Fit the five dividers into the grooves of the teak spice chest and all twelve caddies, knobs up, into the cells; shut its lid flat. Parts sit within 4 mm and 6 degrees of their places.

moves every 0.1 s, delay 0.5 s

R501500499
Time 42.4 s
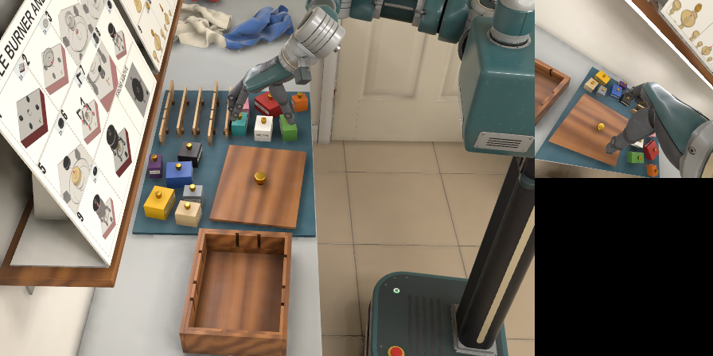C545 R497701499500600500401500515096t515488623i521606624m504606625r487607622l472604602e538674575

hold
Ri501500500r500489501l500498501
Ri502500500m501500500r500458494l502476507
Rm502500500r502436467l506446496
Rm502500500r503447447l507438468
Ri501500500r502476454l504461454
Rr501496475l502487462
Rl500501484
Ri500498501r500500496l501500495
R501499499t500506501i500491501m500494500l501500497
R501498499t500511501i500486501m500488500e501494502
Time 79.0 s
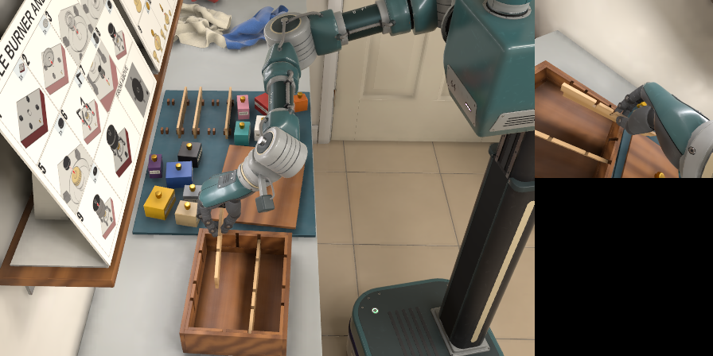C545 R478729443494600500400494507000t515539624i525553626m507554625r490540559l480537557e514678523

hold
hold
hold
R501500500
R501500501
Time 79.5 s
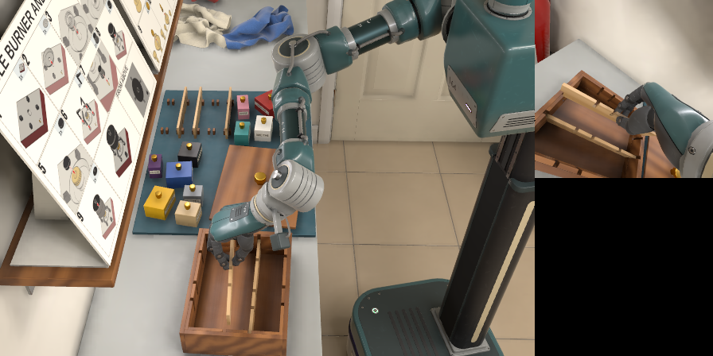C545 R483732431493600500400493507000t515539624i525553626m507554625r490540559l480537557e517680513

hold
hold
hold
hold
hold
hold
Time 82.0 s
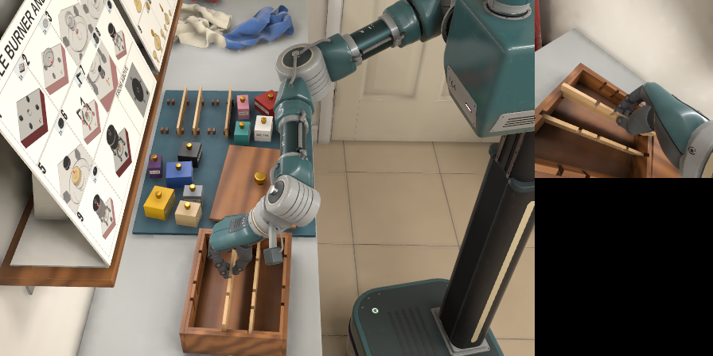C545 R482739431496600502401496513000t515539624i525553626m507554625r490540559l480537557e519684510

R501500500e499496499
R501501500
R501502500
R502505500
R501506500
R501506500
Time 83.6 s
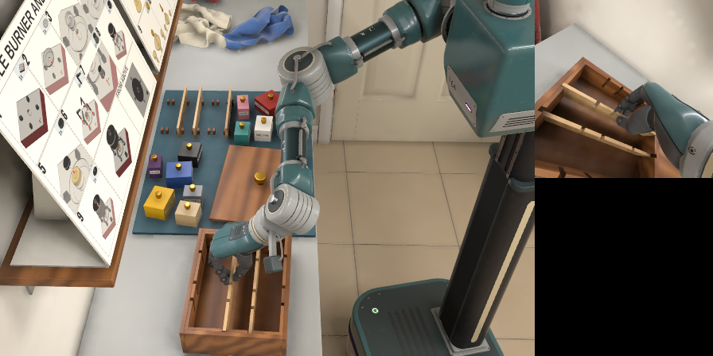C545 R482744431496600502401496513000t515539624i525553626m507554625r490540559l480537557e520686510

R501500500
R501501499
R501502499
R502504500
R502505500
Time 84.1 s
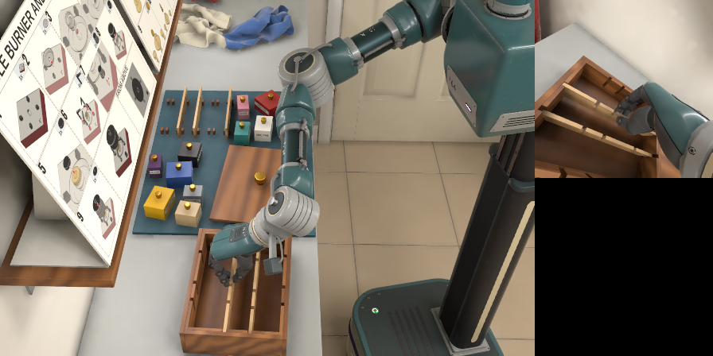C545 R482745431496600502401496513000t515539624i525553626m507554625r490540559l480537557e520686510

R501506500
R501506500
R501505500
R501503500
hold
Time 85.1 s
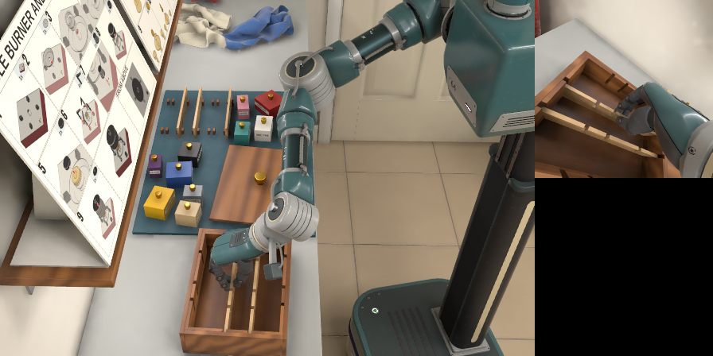C545 R482749431496600502401496513000t515539624i525553626m507554625r490540559l480537557e521688509

R501499500t499500500i500499500m500499500l500500501
R501497500t500499500i500501500m500501500l500501500
R501493500t500499500i500502500m500502500l500501499
R501484500t500499500i500502500m500502500
R501474502t500498500i500503500m500503500l501500500
R498469513t500493500i499509500m500506500r500500502l501501501e489484515
R495472527t500495500i499507500e486484528
R491482543500499500500i498505500m499504500l500501501e486490543
R490494553r500500502l500501501e489497553
R489501559500499500500r500500502e492498558
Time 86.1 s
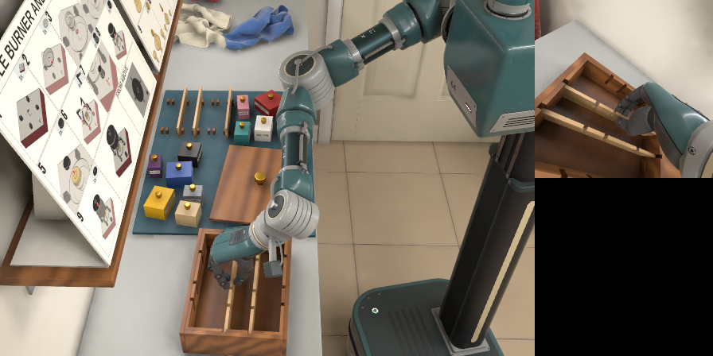C545 R482745431496600502401496513006t515536625i526556626m507557626r490541559l479537557e520686510

R489502559500499500500
R489501558r500500502l500501501
R489502557500499500500r500500502
R489502557500498500500r500500502e507493555
R489502557r500500502
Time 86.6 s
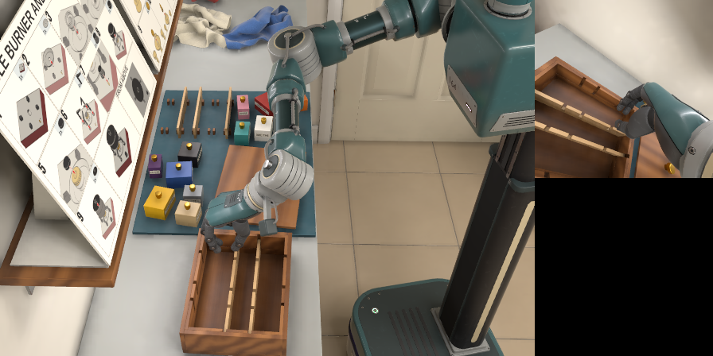C545 R479736449495600501401495512017t515531625i524563626m506563626r490541561l479538559e514681532

R489502557500498501500r500500502
R489503557
R489502557500498500500e520491548
R489501557e522489546
R489501557500499500500e523489542
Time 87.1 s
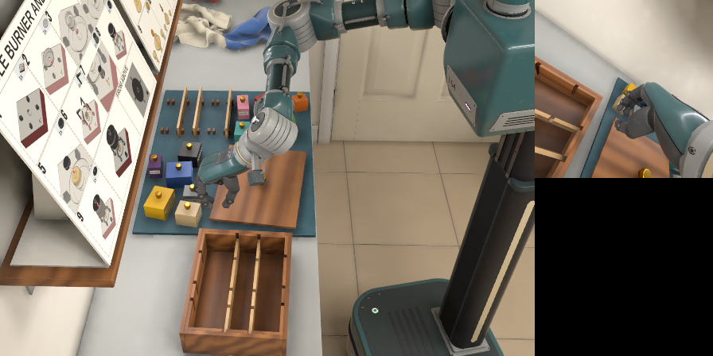C545 R472737478495600501401495510017t515531625i524563626m506563626r490541564l478539560e517679560

R490502557500499501500e526490541
R489502557500498501500
R489501558
R489501558500499500500
R489501557500499500500
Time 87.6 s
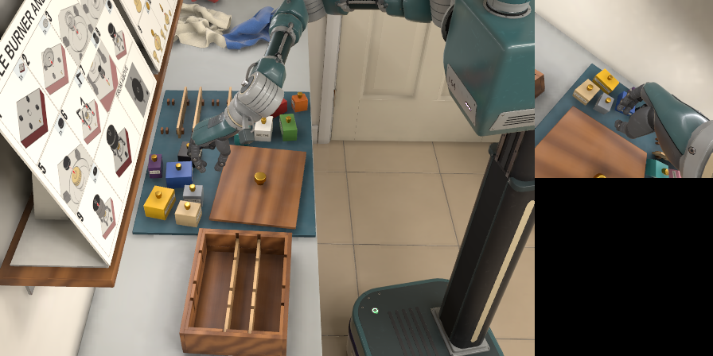C545 R466738508495600500400495507018t515531625i524563626m506563626r490540566l478539560e527675584

R489502557500499500500
R489502556499499501500e521489519
R490503554499499501500
R491504548500499501500
R494508536
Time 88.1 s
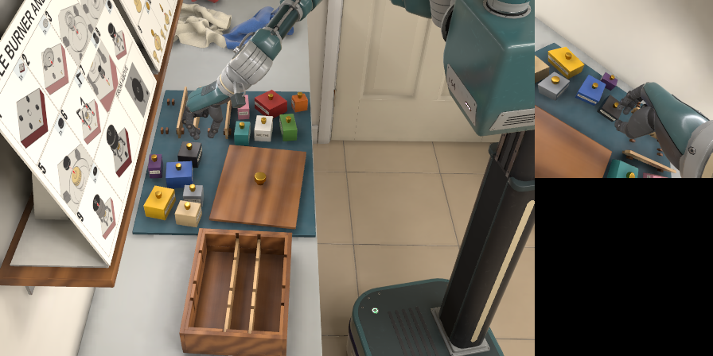C545 R460739537494600500400494505018t515531625i524563626m506563626r490540566l478539560e541671600

R496511524
R499508511
hold
hold
hold
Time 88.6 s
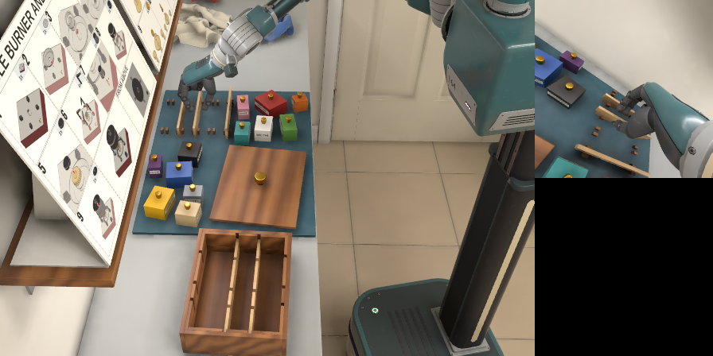C545 R455741564493600499400493503018t515531625i524563626m506563626r490540566l478539560e549667608

hold
hold
hold
R501499498
R501499498500499500500
hold
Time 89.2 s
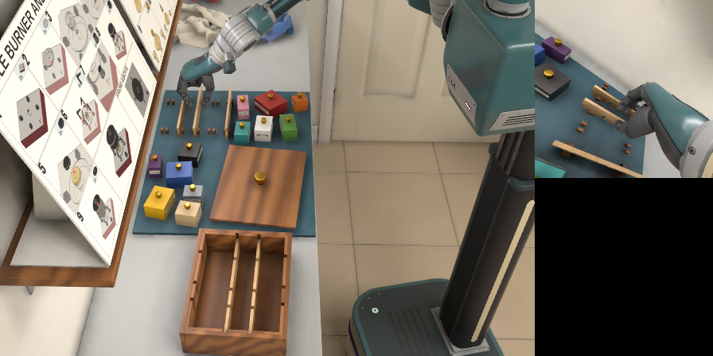C545 R454744568493600499400493503018t515531625i524563626m506563626r490540566l478539560e550668608

R502499499500500500500
hold
hold
hold
hold
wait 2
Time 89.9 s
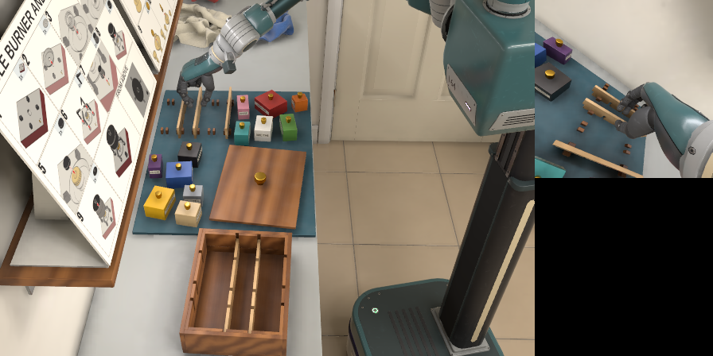C545 R454744568493600499400493503018t515531625i524563626m506563626r490540566l478539560e550668608

hold
R501505500t500506500i500493500m500494500
R501511500
R501514499i500492499m500494499
R501511499t500505500i500492499m500494499
R501507499t500505500m500494500
R501502500501500500500t500500499i500499499m500495500
Rt501507498i499495498m500498499
Rt502517494i497491497m499495496r500500498l501500498
Rt503526490i496487495m499491494r500500497l501500497
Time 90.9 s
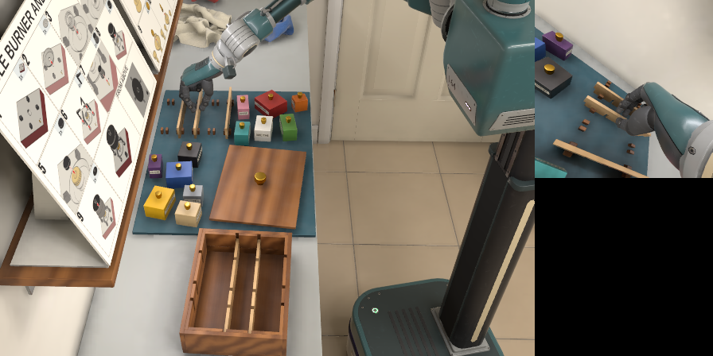C545 R454748568493600499400493503005t515536625i524556626m506557625r490540566l478539560e549669607

Rt503527488i496486494m499489493
Ri497485494m499488494r500500497l501500497
Rr500500497
Rt503525489l501500498
Rr500500497l500500498
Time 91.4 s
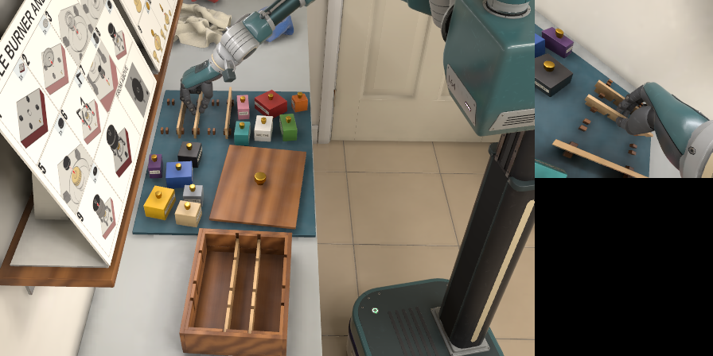C545 R454749568493600500400493502001t515538625i524554626m506554625r490540565l479539559e548670607

hold
Ri496489496l501499502
hold
hold
Ri496488495l502499502
hold
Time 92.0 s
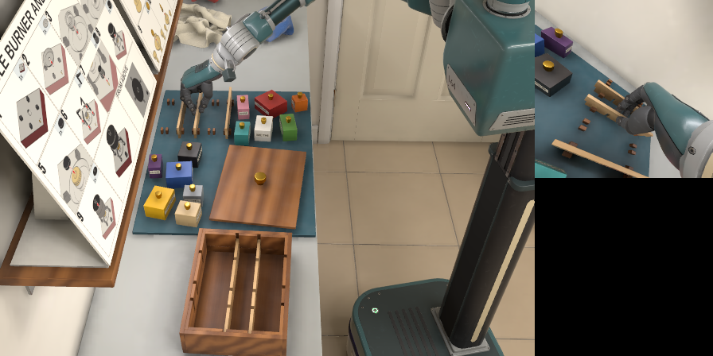C545 R454749568493600500400493503000t515538624i526553626m506554625r490540560l479539554e548670607

Rl502498502
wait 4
R502496499
R502492499
R501485499
R501480498
R503474493500497500500
R505472484500494500500
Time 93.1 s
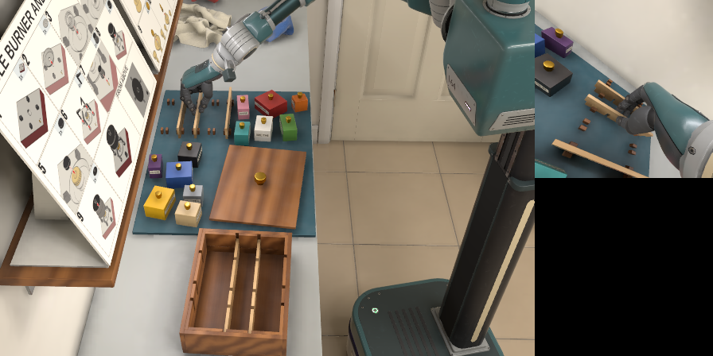C545 R454749568493600500400493502000t515539624i525554626m506554625r490540559l481536558e549670607

R507474469500491500500
R510480456500490500500e493495496
R512488446500488500500e488498492
R513494443500486500500e484499489
R514498442500484499500e483504487
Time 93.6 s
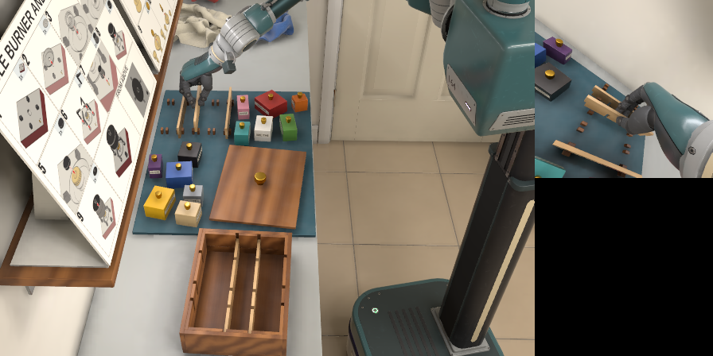C545 R454741567493600500400493500000t515539624i525553626m506554625r490540559l481536558e550667608

R514497442500484500500e483505486
R515497442500483500500e481505483
R514497442500483500500e480503482
R514498442499482500500e478502479
R514497442499482500500
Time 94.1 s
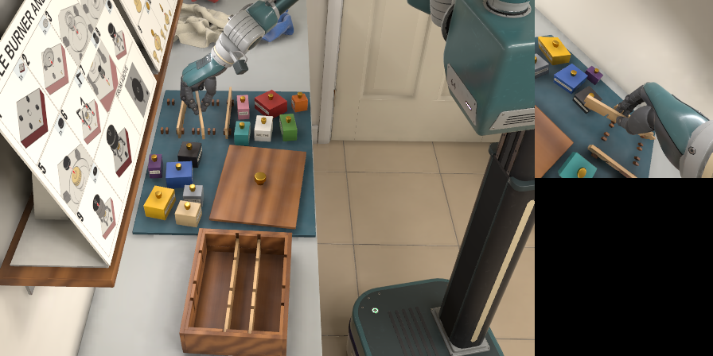C545 R459734546493600499402493483000t515539624i525553626m506554625r490540559l481536558e546666606

R514497442500481500500
R514497442500481500500
R514498442500481500500
R514497443499481500500e478499468
R514497443499481500500
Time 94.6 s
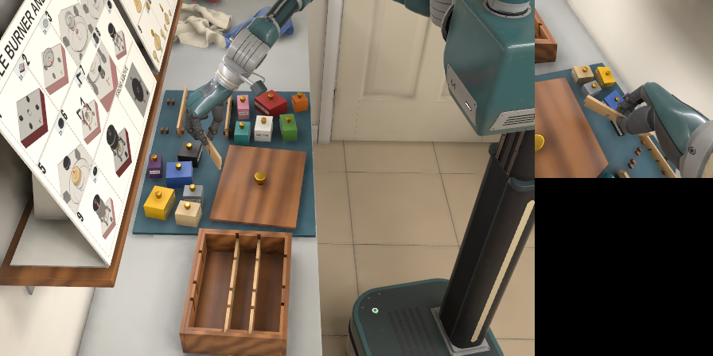C545 R466733514494600497413493452000t515539624i525553626m506554625r490540559l481536558e534668595

R514497443500481500500
R514498442500481500500
R514497442500482500500e482501456
R514497442499482500500e484500454
R514497442499483500500
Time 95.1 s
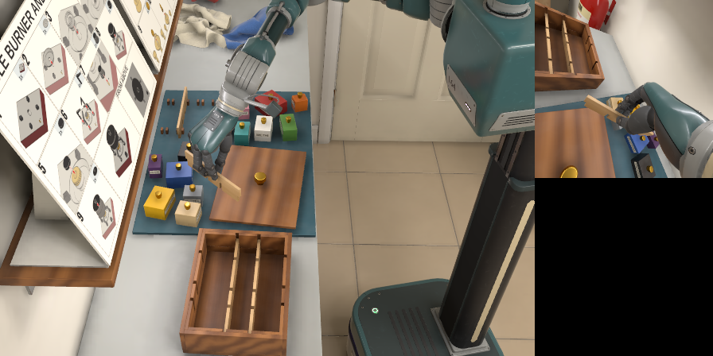C545 R472731486495600495433493426000t515539624i525553626m506554625r490540559l481536558e522668579

R514497442499484500500
R514498443500485500500
R514497443500485501500
R514498443500486501500e499505445
R513499447499488500500
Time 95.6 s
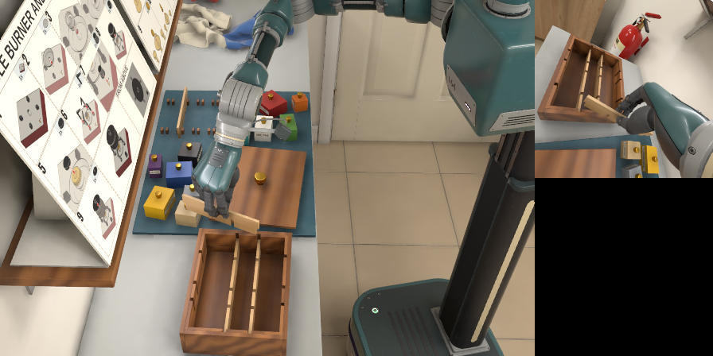C545 R478730457497600494460494409000t515539624i525553626m506554625r490540559l481536558e514669557

R511502455499491500500
R508506468500493500500
R505508480500496501500
R503507491500498501500
R502503497
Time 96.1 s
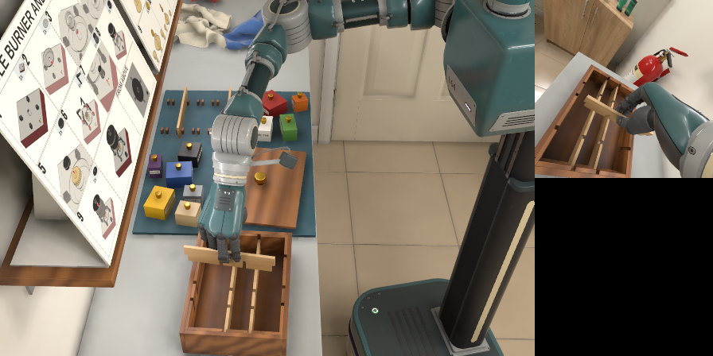C545 R484730431499600494483494402000t515539624i525553626m506554625r490540559l481536558e512671536

hold
hold
hold
hold
R501500501
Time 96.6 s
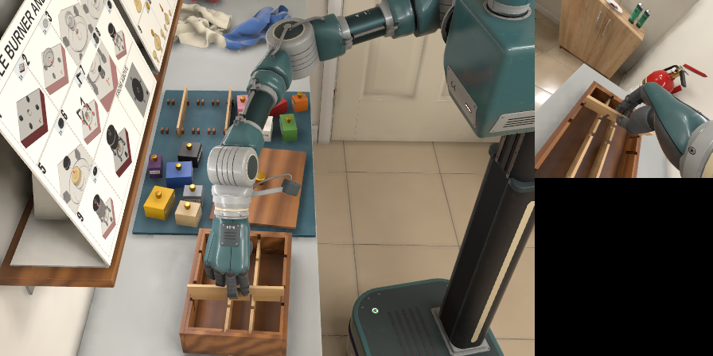C545 R487732416499600494494494400000t515539624i525553626m506554625r490540559l481536558e514675520

hold
hold
hold
hold
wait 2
R502500500500501500500
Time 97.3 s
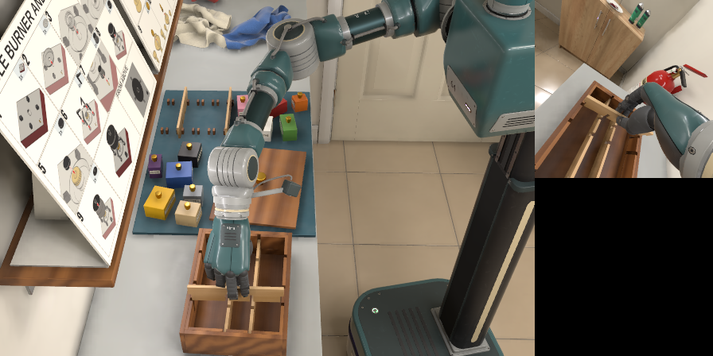C545 R487733416499600494494494400000t515539624i525553626m506554625r490540559l481536558e514675520

R502502501499503500500
R503503501499503500500
R502503501
R502503499
R501504499
R502505499
R501506500
R501506500
R501506500
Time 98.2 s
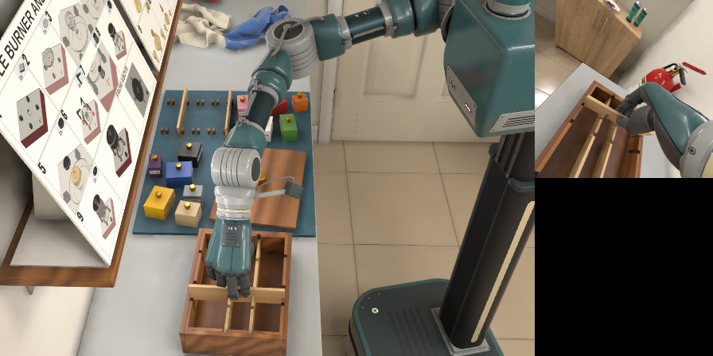C545 R487734416499600493491493401000t515539624i525553626m506554625r490540559l481536558e514676521

R502505500
R502504500
R501503500
hold
R502501500
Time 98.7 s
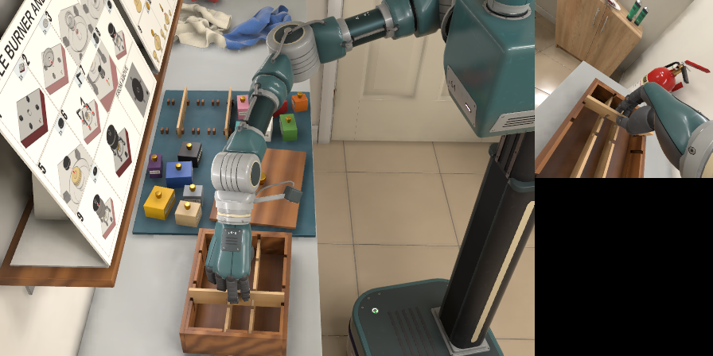C545 R487737416499600493491493401000t515539624i525553626m506554625r490540559l481536558e514678521

hold
R501500501
R501500500
R501500499
hold
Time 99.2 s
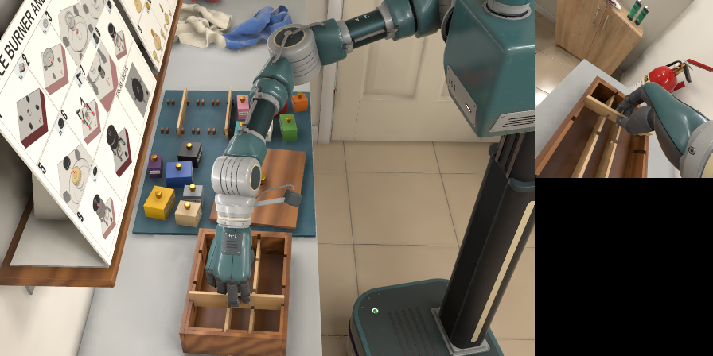C545 R487739416499600493491493401000t515539624i525553626m506554625r490540559l481536558e515679521

R502500500
hold
R501500500
R501501499
R501502500
R502503500e500499498
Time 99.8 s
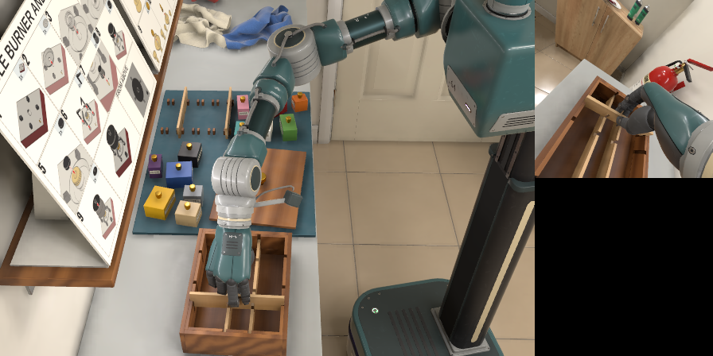C545 R487739416499600493491493401000t515539624i525553626m506554625r490540559l481536558e515679521

R501504500
R501505500
R502507500
R502506500
R502506500
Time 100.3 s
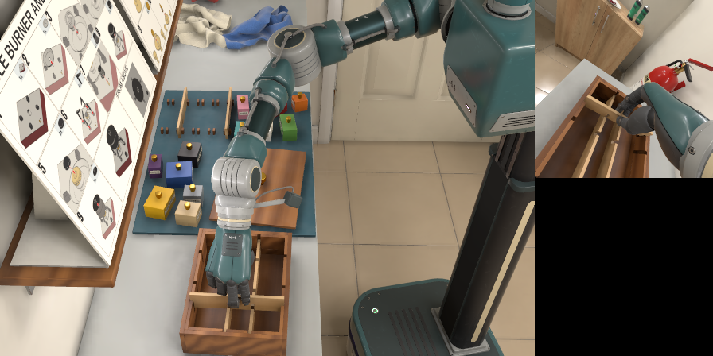C545 R487740416499600493491493401000t515539624i525553626m506554625r490540559l481536558e515679520

R502506500
R502506500
R501506500
R501506500
R502506500
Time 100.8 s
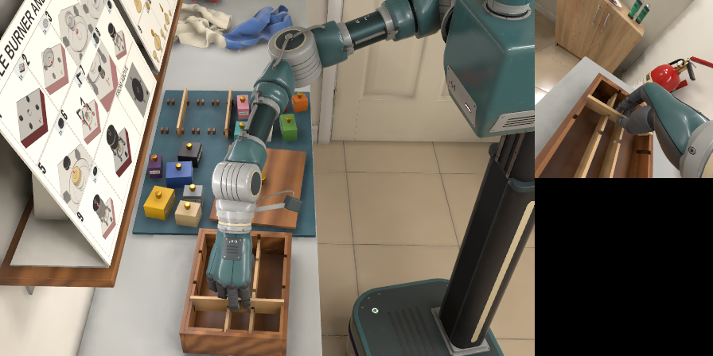C545 R487743416499600493491493401000t515539624i525553626m506554625r490540559l481536558e515680520

R503507500
R501500500
R502499500
hold
R502500500
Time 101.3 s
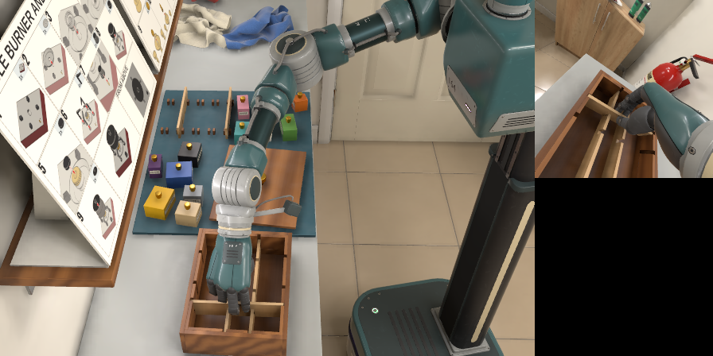C545 R487745416499600492490492401000t515539624i525553626m506554625r490540559l481536558e516682519

hold
hold
R502499500
R502497500
R502496500
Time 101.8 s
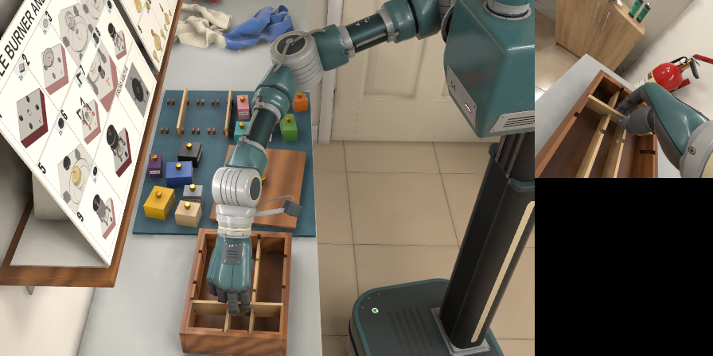C545 R487745416499600493490493401000t515539624i525554626m506554625r490540559l481536558e516682520

R502495500
R501496500
R500496500
hold
R501498500
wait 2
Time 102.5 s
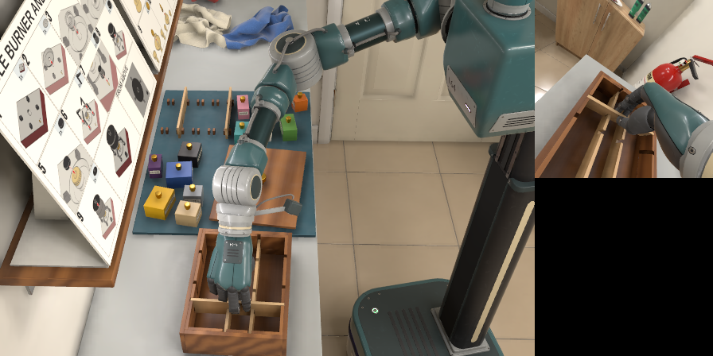C545 R487744416499600493491493401000t515539624i525554626m506554625r490540559l481536558e516682520

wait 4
R501500500500500501500
R501500500500500502500
R501501500500500502500
R501501499
R501501500
hold
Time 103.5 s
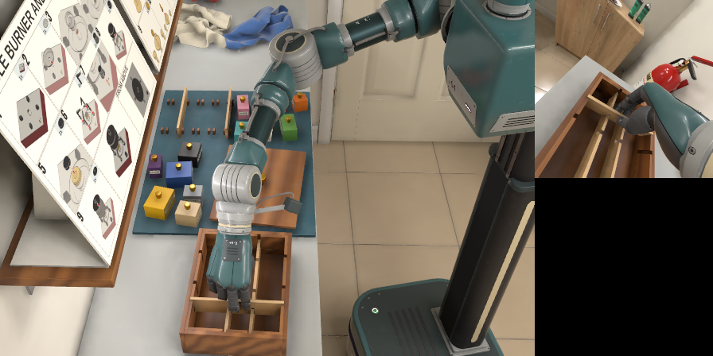C545 R487743416499600493491493401000t515539624i525554626m506554625r490540559l481536558e515681520

R501502501
R502504500
R501506500
R501506500
R501505500
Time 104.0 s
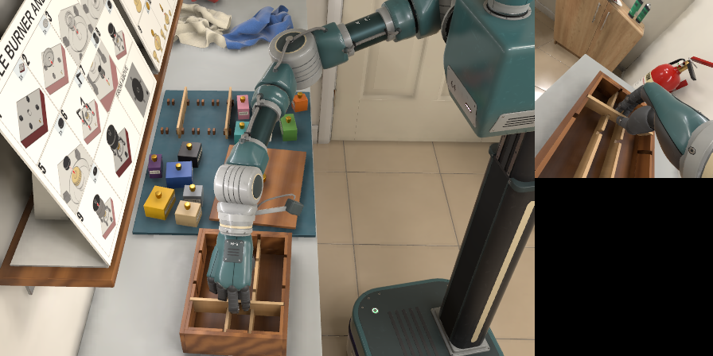C545 R487744416497600493491492401000t515539624i525554626m506554625r490540559l481536558e515681520

R502505500
R502506500
R501506500
R501505500
hold
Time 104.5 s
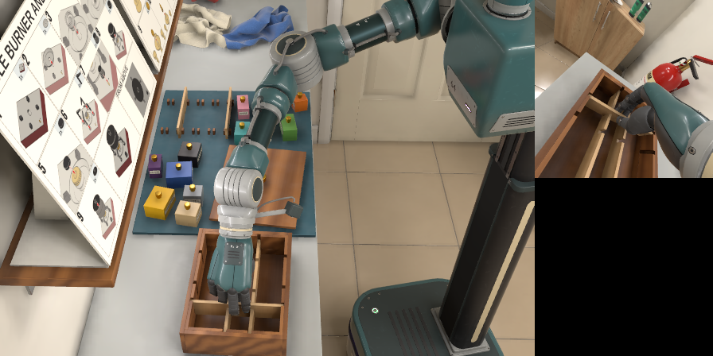C545 R487746416497600493491492401000t515539624i525554626m506554625r490540559l481536558e516683520

hold
hold
hold
hold
R501500500t501513495i498494498m500494497l500499501
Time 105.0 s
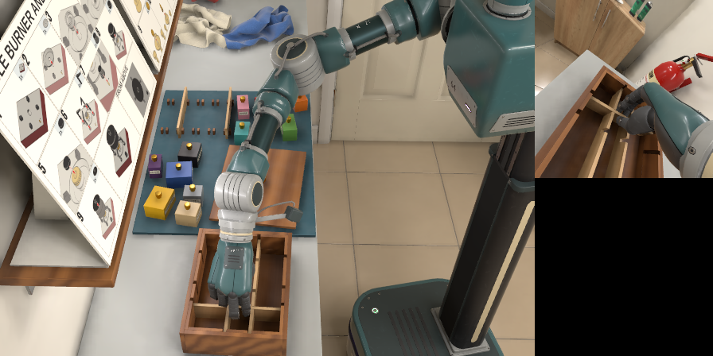C545 R487749416497600492491492401000t515539624i525554626m506554625r490540559l481536558e517684519

Rt500499500i500499500m500499500l500501500
R501497500i500501500m500501500l500501500
R502494500t500499500i500502500m499502500l501501500
R502484500t500499500i500504500m500502500l501500500
R501475502t500498500m500503500e494484504
R497469511500503501500t500493500i500510500m500507500r500500502l500501501
R494471524500505500500t500495500i499506499m500506499r500500504l500501500
R490481539500508500500l499502501
R487493550500511500500i499500499m500501500r500500504
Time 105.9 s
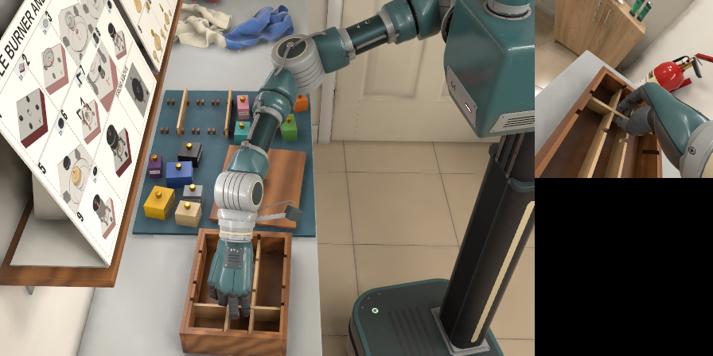C545 R487747416497600493491493401005t515536625i525556627m506557626r490540559l480536558e516683520

R486501555500513500500r500500502e498493550
R486501555500514499500r500500502l500501501e501492549
R486501554500514499500r500500502l500501500
R486502554501515499500
R486503554501516500500
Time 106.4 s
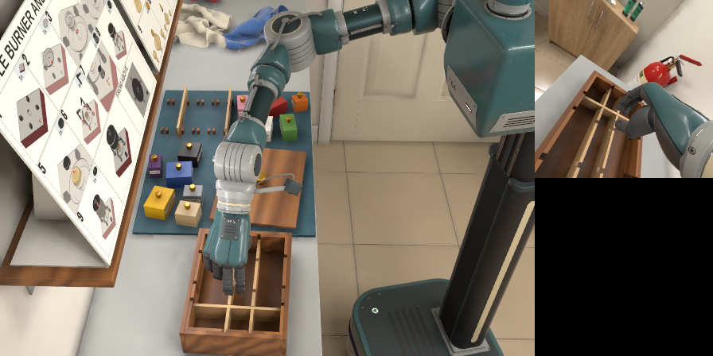C545 R484735427496600493483492402017t515531624i524564626m506563625r490540563l479538559e512674535

R486502554501517500500
R486502554500517500500e513499539
R485501554500518500500e515498538
R485502554500518500500e516499535
R485502554500518499500e517499533
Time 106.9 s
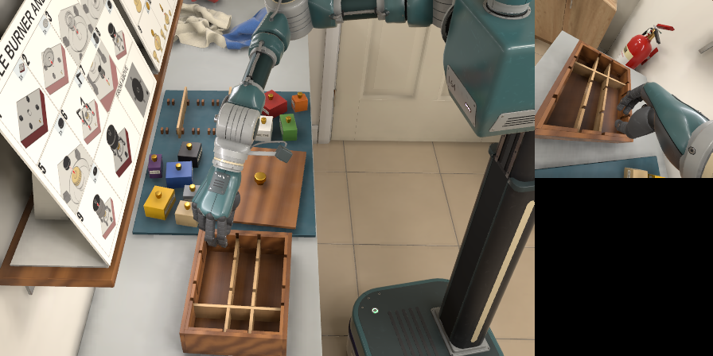C545 R477736453495600493461492408017t515531625i524563625m506563626r490540566l479539559e514672555

R485502554500518499500e518500531
R485501554501519500500e519499530
R486502554501519500500e518499526
R486501554500518500500e518499524
R485502554500518500500e518497523
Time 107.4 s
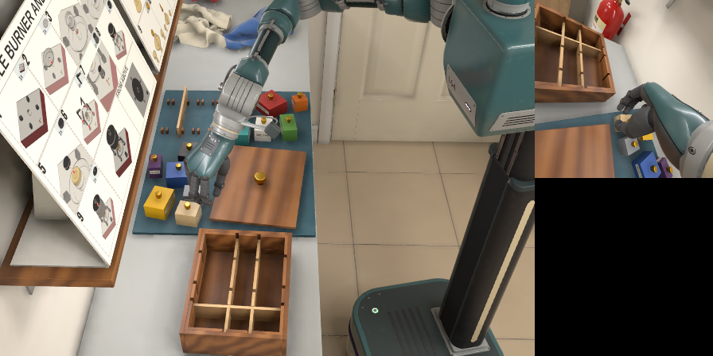C545 R468737483494600495433492426017t515531625i524563625m506563626r490540566l479539559e523672579

R485502554500518500500
R485501554501517500500
R485501554501516500500
R485501554500516500500
R485502555500516500500
